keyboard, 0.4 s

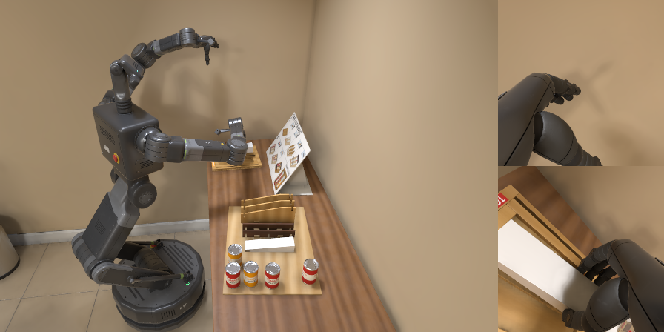R -50 977 1644, 20 98 2, -14 1 99, 45, tips 15 16 124, 21 76 126, 4 76 125, -13 76 122, -28 71 109. L -182 477 1719, 19 87 46, -33 50 -80, 96, tips 15 12 123, 21 -106 124, 4 -106 125, -13 -107 122, -28 -104 102. Base. Camera 1843, 1 56 83, 100 -1 0

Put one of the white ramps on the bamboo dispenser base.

R> a10 f23 w41 x15 thumb -1 -1 0 L> a1 w1
